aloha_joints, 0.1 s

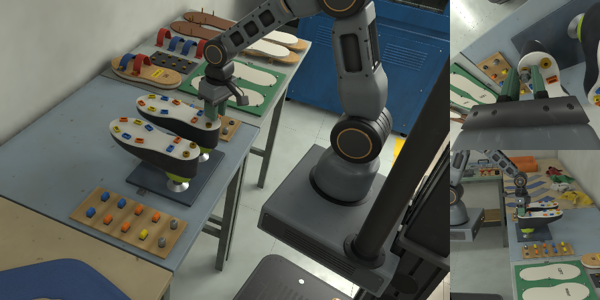R joints -3 17 120 0 44 9, 439 18 171, -1 0 -100, 12 99 0, 24. Torso joints 546. Base. Camera -41 811 830, 36 -67 -65, -83 -55 10
[-0.045, 0.291, 2.097, 0.005, 0.761, 0.160, 0.25, 0.546, 0.000, 0.000, 0.000]

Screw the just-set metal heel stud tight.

[-0.047, 0.289, 2.100, 0.002, 0.756, -0.314, 0.26, 0.546, 0.000, 0.000, 0.000]
